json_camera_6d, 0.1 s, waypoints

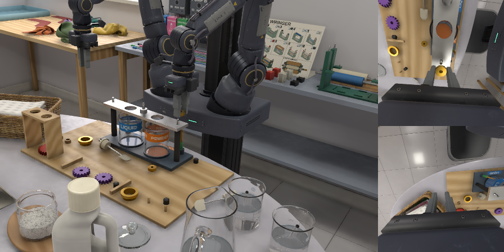R -399 -237 1505, -4 91 41, 81 27 -52, 19. L -25 -44 1218, -5 91 41, 59 -30 75, 27. Base. Camera 1385, 5 -91 -41
{"right": {"position": [-0.399, -0.237, 1.505], "rotation": [0.590, -0.307, 0.747, 0.806, 0.274, -0.524], "gripper": 0.019}, "left": {"position": [-0.025, -0.044, 1.218], "rotation": [-0.804, -0.282, 0.524, 0.593, -0.299, 0.748], "gripper": 0.027}, "base": [0.000, 0.000, 0.000]}

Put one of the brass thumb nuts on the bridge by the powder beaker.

{"right": {"position": [-0.398, -0.237, 1.505], "rotation": [0.590, -0.302, 0.749, 0.807, 0.271, -0.526], "gripper": 0.019}, "left": {"position": [-0.034, -0.036, 1.228], "rotation": [-0.803, -0.283, 0.525, 0.594, -0.299, 0.747], "gripper": 0.000}, "base": [0.000, 0.000, 0.001]}
